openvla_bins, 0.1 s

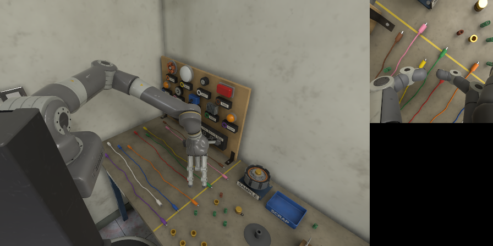R 87 199 941, 24 82 52, -26 57 -78, 18, tips 0 -21 157, 30 125 157, 0 20 160, -30 125 157. Base. Camera 798, 0 -82 -58

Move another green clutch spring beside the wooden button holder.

130 118 144 122 121 125 30 128 128 128 128 128 128 128 128 128 128 128 128 128 128 128
